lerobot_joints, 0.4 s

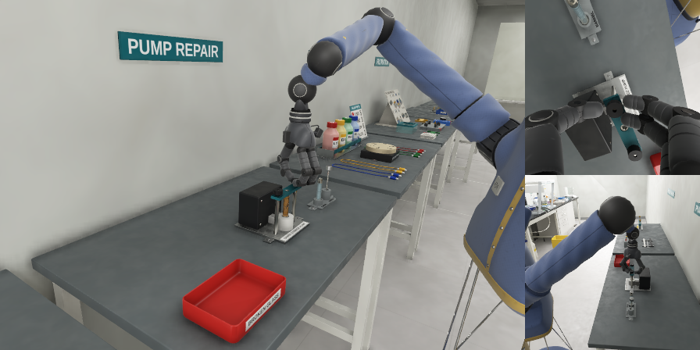R joints 131 20 -117 107 -67 33 43, 699 -18 952, 0 1 -100, -67 74 1, 27, tips 0 -25 159, 15 24 160, -15 24 160. Torso joints 464. Camera 622 958 1289, 17 -94 -31, -98 -19 4
{"j1.pos": 131.3, "j2.pos": 19.9, "j3.pos": -117.0, "j4.pos": 107.4, "j5.pos": -67.0, "j6.pos": 33.1, "j7.pos": 43.3, "grip.pos": 18, "thumb_x.pos": 0.0, "thumb_y.pos": -25.3, "thumb_z.pos": 158.7, "index_x.pos": 15.2, "index_y.pos": 24.2, "index_z.pos": 159.7, "middle_x.pos": -15.2, "middle_y.pos": 24.0, "middle_z.pos": 160.5, "t1.pos": 464.4}

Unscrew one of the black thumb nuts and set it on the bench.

{"j1.pos": 128.3, "j2.pos": 21.2, "j3.pos": -112.7, "j4.pos": 107.2, "j5.pos": -71.5, "j6.pos": 31.4, "j7.pos": 87.7, "grip.pos": 17, "thumb_x.pos": 0.0, "thumb_y.pos": -25.2, "thumb_z.pos": 158.7, "index_x.pos": 15.2, "index_y.pos": 23.7, "index_z.pos": 159.4, "middle_x.pos": -15.2, "middle_y.pos": 23.9, "middle_z.pos": 160.6, "t1.pos": 464.7}
